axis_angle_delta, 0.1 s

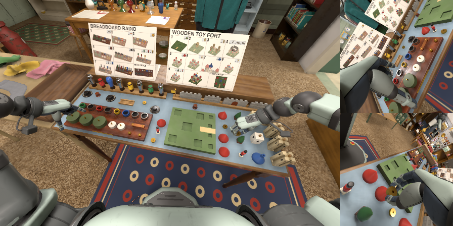R 412 -312 861, 0 0 -100, -1 100 0, 17, tips 13 24 104, 20 54 105, 5 54 105, -9 35 48. L 402 386 975, 0 0 -100, -86 50 0, 61, tips 12 11 103, 13 -89 104, 5 -36 62, -9 -34 55. Base. Camera 125 1 1397, 59 1 -80, 2 -100 0

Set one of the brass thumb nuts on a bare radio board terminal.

right position: -1.8 1.0 -0.2; rotation: 0.00 0.74 -0.67 0.7; gripper: 0.3; thumb: 0.1 1.5 -0.4; index: -0.2 -0.9 -0.2; middle: 0.0 -0.6 -0.2; ring: 0.0 0.0 -0.1
left position: 0.1 0.0 0.0; gripper: 6.1; thumb: 0.0 0.0 0.0; index: 0.0 -0.1 0.0; middle: 0.0 0.0 0.0; ring: 0.0 0.0 0.0
